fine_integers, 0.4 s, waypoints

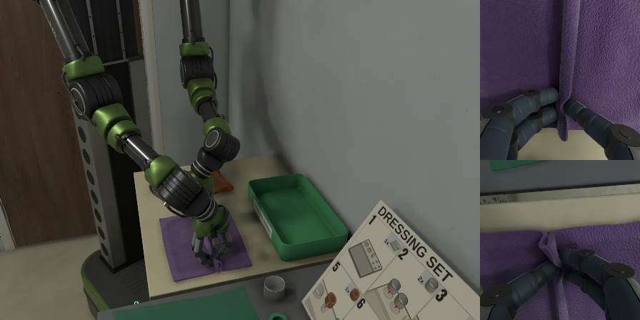R 622 -115 838, 1 0 -100, -41 -91 0, 0, tips 0 -8 143, 12 8 146, -12 9 146. L 466 -42 839, 0 0 -100, -41 -91 0, 4, tips 0 12 145, 12 -11 146, -12 -8 147. Base. Camera 1216 -578 1564, -63 59 -50, 67 74 2
62240,-11533,83772,-30690,6563,-72,0,0,-828,14323,1151,770,14581,-1152,946,14559,46556,-4161,83854,30695,-6567,16,436,0,1214,14520,1151,-1080,14636,-1151,-783,14671,0,0,0

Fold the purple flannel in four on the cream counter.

62058,-11546,83288,-30690,6558,-10,0,0,1154,13245,1151,-961,13746,-1152,-674,13830,46433,-4176,83322,30692,-6577,-57,0,0,-1045,13311,1151,842,13732,-1152,983,13789,-5,0,0
